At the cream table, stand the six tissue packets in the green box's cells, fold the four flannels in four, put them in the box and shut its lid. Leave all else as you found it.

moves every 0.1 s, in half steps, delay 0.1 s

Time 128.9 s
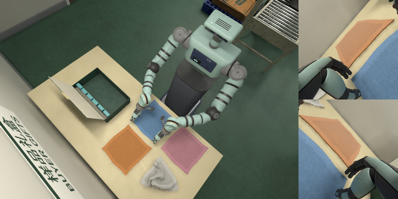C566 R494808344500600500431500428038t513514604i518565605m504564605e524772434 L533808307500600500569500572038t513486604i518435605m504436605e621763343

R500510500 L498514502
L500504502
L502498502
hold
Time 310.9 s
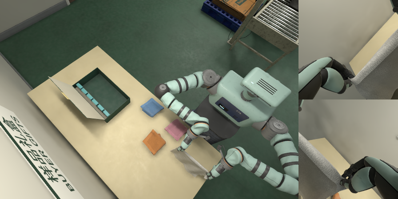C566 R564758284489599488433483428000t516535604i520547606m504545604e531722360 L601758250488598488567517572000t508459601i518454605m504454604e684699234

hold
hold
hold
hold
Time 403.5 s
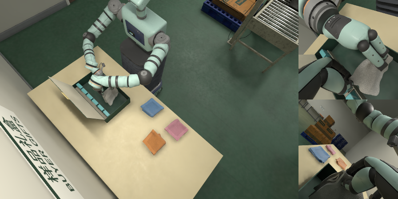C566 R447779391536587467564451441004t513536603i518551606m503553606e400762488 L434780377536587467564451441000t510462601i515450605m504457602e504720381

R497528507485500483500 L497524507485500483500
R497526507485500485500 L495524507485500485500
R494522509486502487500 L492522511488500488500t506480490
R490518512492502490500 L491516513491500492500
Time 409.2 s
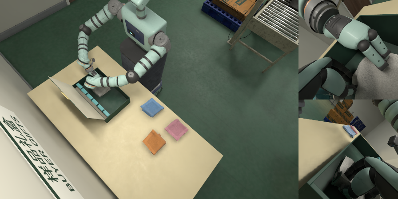C566 R417808420508599493573489432019t513523604i518555605m503555605e387763509 L403808405508599493573489432019t513477605i517445605m504445606e486746397

Rt500497500i500507500m500504500 Lt500504500i500496500m500495500
R502496502i500505500 L502494502t500504500i500496500
Ri500501500
hold
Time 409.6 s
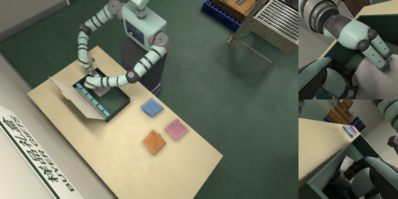C566 R416808420508599493573489432028t513520604i518561605m503559605e387762509 L403808405508599493573489432027t512480605i518441605m504441606e486746397

hold
Rt500496500i500503500m500504500 Lt500502500i500498500m500499500
R502496500t500495500i500505500m500505500 Lt500505500i500495500m500495500
R500494502t500497500i500503500m500503500 L504496503t500502500i500498500m500498500
Rt500493500i500507500m500507500 L504494503t500506500i500494500m500494500
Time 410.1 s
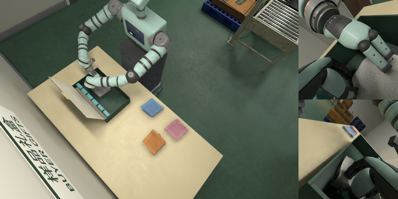C566 R416808420508599493573489432033t513517604i518562605m503562605e387762509 L403808405508599493573489432031t512482605i518439605m504439606e486746397

R502492502 L502492502t500506500i500494500m500494500
R502490500 L502490500
R502490500 L502488500
R502488500 L504486501
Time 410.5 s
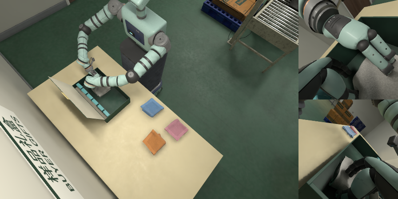C566 R416806420508599493573489432046t512511604i518569605m503569605e387762509 L403806405508599493573489432044t512489605i518432605m504432606e486745396

R502482500 L504482503
R504474503 L502474502
R504468503 L502468502
R502466500 L504466501
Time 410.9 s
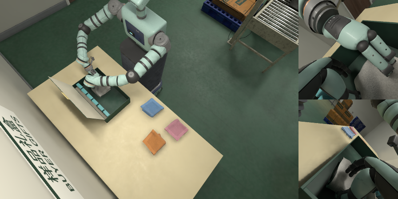C566 R416803420508599493573489432046t513510604i518569605m503569605e386760509 L403803405508599493573489432045t512489605i518432605m504431606e487744395

R502468500 L504468501
R502478500 L502478500e496486499
hold
hold
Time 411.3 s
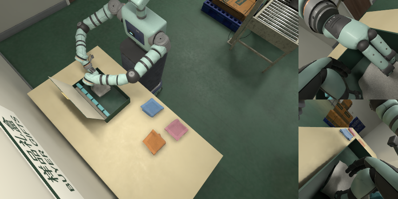C566 R416797420508599493573490432046t513510604i518569605m503569605e384757509 L403797405508599493573489432045t512489605i518432605m504431606e487740394

L504496503
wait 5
R504498501
hold
hold
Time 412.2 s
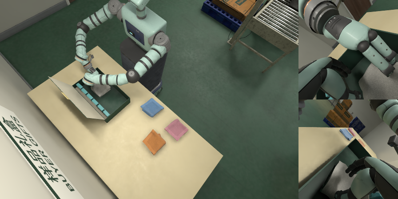C566 R416797420508599493573489432046t513510604i518569605m503569605e384757509 L403797405508599493573489432045t512489605i518432605m504431606e487740394

R502496500
hold
R502494500i500499500m500499500 L504494501m500501500
R504488501502500502500 L504488499502500502500
R506478499t500501500 L506478499504500503500t501499500i500501500
R509470498503500505500m500499500 L509470498504500503500
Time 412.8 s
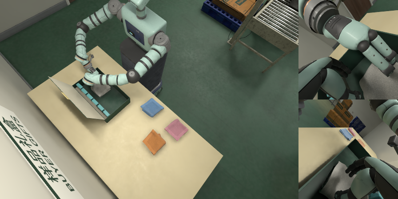C566 R417795420507600494573491432046t513510604i518568605m503568605e384755508 L403795405507600494573491432045t512489605i518432605m504432606e488739393

R511468496503500505500t500503500i500498500 L511466494503500505500t500498500m500501500
R513468494503500505500t500507500i500496500m500498500 L514468492503500505500t500494499i500504499m500503499
R518470489505500505500t500502500i500499500m500499500 L518472489503500505500t500498500i500501500m500501500
R526476482t500505500i500497500m500498500 L526476482503500505500t500494500i500504500m500503500
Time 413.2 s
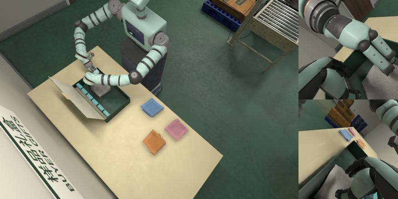C566 R419790418504600496573495432040t513514604i518566605m503567605e383752506 L405790404504600496573494432040t513486604i518434605m504433605e491737390

R531480477504500503500t500498500i500500501m500499500 L531480477505500505500t500501500i500501500m500501500
R533482478503500505500 L531482477t500501500i500501500
R530484481503500505500i500501500 L528484481504500503500m500501500
R521488488 L521488486
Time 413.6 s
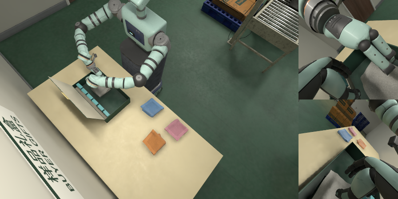C566 R425786413501600499573499432040t513514604i518566606m503566605e385748498 L411786399501600499573499432038t513485604i518436605m504435605e498737385

R514492492 L514492492
hold
hold
hold
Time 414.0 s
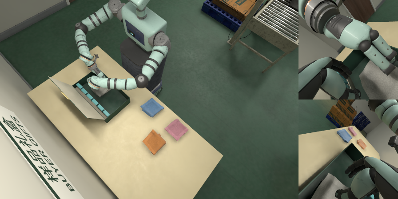C566 R427785412500600500573500432041t512513604i518566605m503566605e386746495 L413785397500600500573500432038t513486604i518435605m504436605e501737384

hold
hold
B500504500
B500510500
B500517500
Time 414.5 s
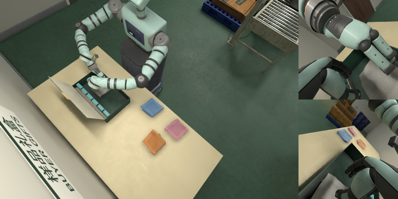C566 R427785412501600500573499432041t512513604i518566605m503566605e387746495 L413785397500600499573499432038t513486604i518435605m504436605e502736383

B500523500
B500530500
B500537500
B500543500
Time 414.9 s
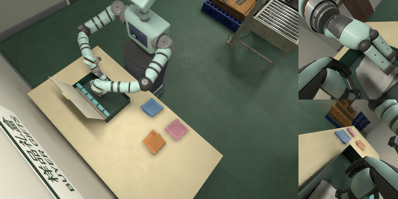C566 R434785405501600500573499432041t512513604i518566605m503566605e394746488 L421785390500600499573499432038t513486604i518435605m504436605e509737376

B500548500
B500552500
B500557500
B499561500
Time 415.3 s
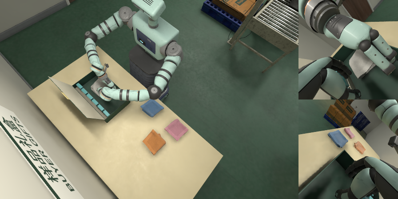C566 R449785390501600500573499432041t512513604i518566605m503566605e409746474 L436785376500600499573499432038t513486604i518435605m504436605e524736362

B499564500
B500567501
B500569501
B500570500
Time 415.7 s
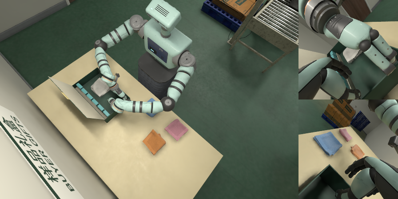C566 R470785371500600500573499432041t512513604i518566605m503566605e430746454 L457785357500600499573499432038t513486604i518435605m504436605e545736343

B500571500
B500571500
B500570500
B500569500
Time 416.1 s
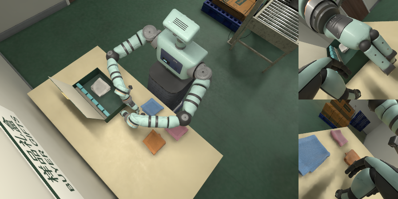C566 R494785349500600500573500432041t512513604i518566605m503566605e453746433 L480785335500600500573500432038t513486604i518435605m504436605e568736321

B500566500
B500563500
B499560500
B499557500
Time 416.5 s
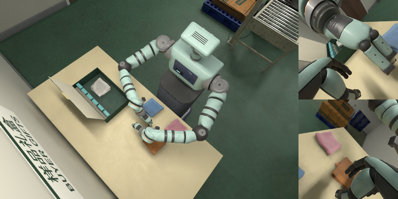C566 R518785327500600500573500432041t512513604i518566605m503566605e479746408 L504785312500600500573500432038t513486604i518435605m504436605e594737297

L501496504 B500552501
B500547501
B500542500
B500535500
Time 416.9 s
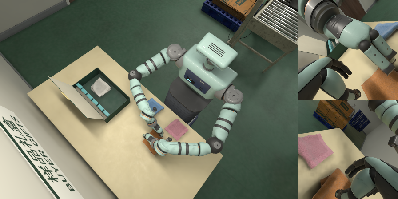C566 R533785313500600500573500432041t512513604i518566605m503566605e492746396 L519785298500600500574500432038t513486604i518435605m504436605e607736285

B500529500
B500523500
B500516500
B500509500
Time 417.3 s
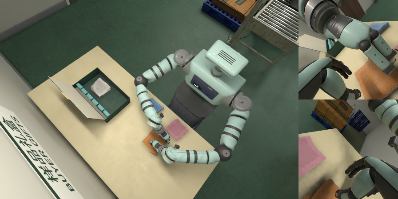C566 R543785303500600500573500432041t512513604i518566605m503566605e503747386 L530785289500600500574500432038t513486604i518435605m504436605e618736275

L499496504500500500500
hold
L499498504
hold
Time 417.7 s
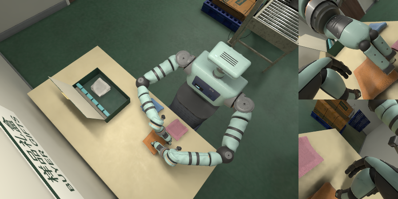C566 R544785302500600500573500432041t512513604i518566605m503566605e503747386 L531785288500600500574500432038t513486604i518435605m504436605e618737274

hold
R502508502 L502508502
R499520504 L499520504m500499500
R495534505 L497534507
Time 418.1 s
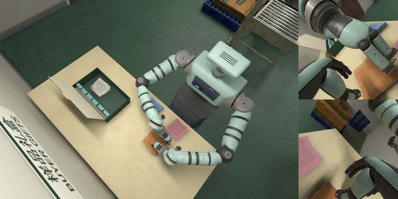C566 R544786302500600500573500432041t512513604i518566605m503566605e503747386 L530786288500600500574500432038t513486604i518435605m504436605e618737275

R495544507i500501500m500501500 L496544509t500501500i500499500
R494548509 L496548509
R495548507 L494546509
R497544507 L497544507
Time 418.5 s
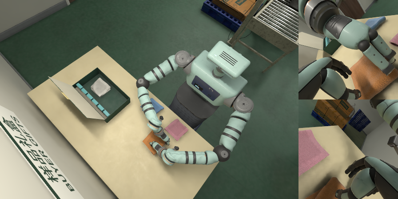C566 R543795304501600500573500432041t512513604i518566605m503566605e504753388 L529795289500600500573500432039t513486604i518435605m504435605e617743277

R497538506500500502500 L499538506
R499532504 L501532504
R502524502 L502524502
R502516502 L502516502
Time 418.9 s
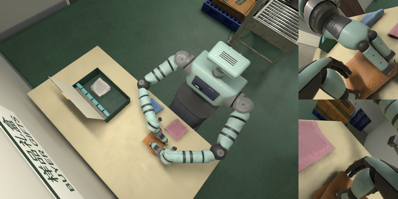C566 R542805304500600500573500432041t513513604i518567605m503567605e507758389 L528806290500600500573500432040t513487604i518435605m504435605e615749280

R502510502 L502508502
L502502502
hold
hold
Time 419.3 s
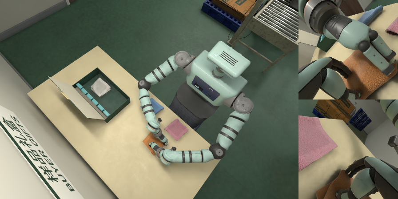C566 R542808304500600500573500432041t513513604i518567605m503567605e507759389 L528808290500600500574500432040t513487604i518435605m504435605e615750280

R500498500i500499500m500499500 Lm500499500
R500500500 L502498502
R502500502 L502500502
hold
R502500502 L502498502
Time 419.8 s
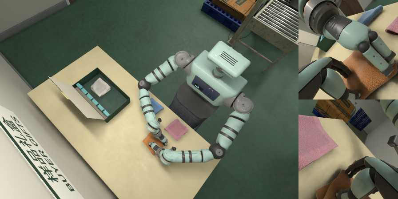C566 R542808304500600500573500432041t513513604i518566605m503566605e507760389 L528808290500600500574500432040t512487604i518435605m504434605e615750281

L502500502
Lt500501500
R502500502 L502500500
Rt500502500i500498500m500498500 Lt500499500
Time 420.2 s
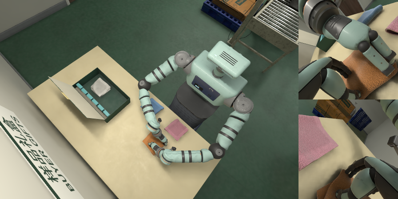C566 R542808304500600500573500432041t513513604i518566605m503566605e507760389 L528809290500600500574500432040t513487604i518435605m504434605e615751281

Rt501506500i500496500 L502500502t500494500i500503500m500502500
R500500500t501513498i500492499m500496499 Lt501488498i500507499m500504499
Rt501517497i499489498m500495499 L502500500t501484498i500510499m500506499
R502500502t501512498i500492499m500495499 L502500500t501488498
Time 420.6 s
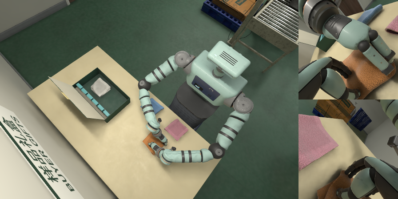C566 R542809304500600500573500432033t513517604i518563605m503564605e507760389 L528809290500600500574500432035t513483604i518437605m504436605e615751281

R502500502t500505500i500496500 L502500500t500495500i500504500m500504500
R502500502t500500501m500497501 L502500500t499500500m500503500
R502500502t500498501i500500501 L502500502t499503501
R502502502 L502500502m500502500
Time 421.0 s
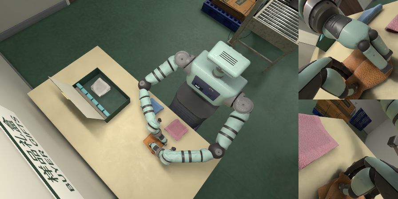C566 R542809304500600500573500432020t513525603i518557605m503560605e507760389 L528810290500600500574500432019t514474603i518443605m504441605e614751281

Ri500499500m500498500 L502500500t499503501
L502502500
Rt500499501 Lt499503501i500499501
hold
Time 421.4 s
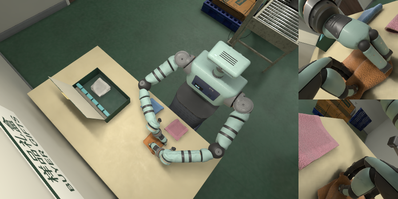C566 R542810304500600500573500432022t513523604i518557605m503559605e508760389 L528810290500600500574500432022t513477604i518443605m504442605e614751281

Rt500499500i500501500
Ri500500501
Rt500498500i500501500m500499500 Lt500502500i500498500m500500501
Rt500496500i500503500m500502500 Lt500504500i500496500m500498500
R500500500t500495500i500504500m500503500 Lt500505500i500495500m500497500
Rt500495500i500504500 Lt499505500m500497500
Rt500495500i500504500m501502500 Lt499504500i500495500m500497500
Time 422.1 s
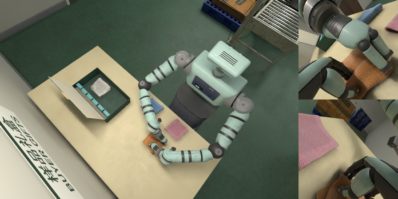C566 R542810304500600500573500432026t513521604i518559605m503560605e508760389 L528810290500600500574500432026t513480604i518442605m504440605e614751281

R502500502t500499500i500501500 L502500502t499500500i500498500m500499500
Rt500504500i500497500m500499500 L502502502t500494500i500502500m500501500
R500502502t501510499i500493499m500496500 Lt501489498i500506499m500503499
Rt502516497i500489498m500494499 Lt501484496i500509498m500505499
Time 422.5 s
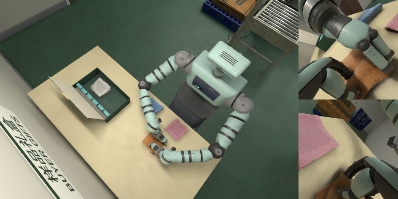C566 R542810304500600500574500432028t512520604i518560605m504561605e508761389 L528810290500600500574500432027t513480604i518441605m504439605e614751281

Lt501487497
Rt501509498i500494499 Lt500494499i500505500
Rt500505499i500497499 Li500503500
R502502500t500504500 Lt500498500i500504500m500502501
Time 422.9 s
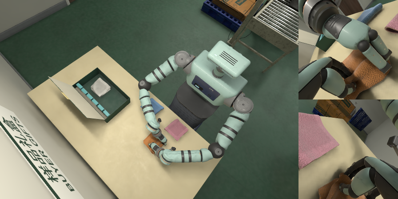C566 R542810304500600500574500432017t513526604i518554604m504558605e508761389 L528810290500600500574500432013t513470602i518446604m504443604e614752281

Rt501505499i500496500m500497500 Lt501496499i500505499m500503500
Rt501512496i500492498m500495499 L502502500t501491497i500508498m500505499
Rt502517494i499489497m500493498 Lt501488496i499510497m500506499
Rt502522491i499485495m500491497 Lt502483493i499513495m500507498
Rt503522491m500491497 Lt502482492i499514495m500507498
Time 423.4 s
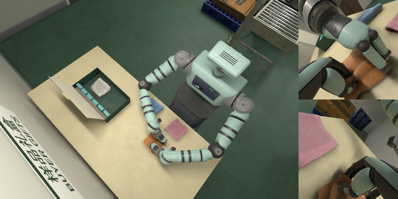C566 R542810304500600500573500432012t513529603i517551604m504555604e508761389 L528810290500600500574500432009t513468602i517448604m504446604e614752282

Rt503521491i500487495 Lt502481492i500515495m500507498
R502502502t503521491i500487495m500493498
Rt503522490i499486494m500493498 Lt503480491i499515494m500507498
Rm500492498 Li499516494m500508498
Rt503522490 Lt502479490m500508497
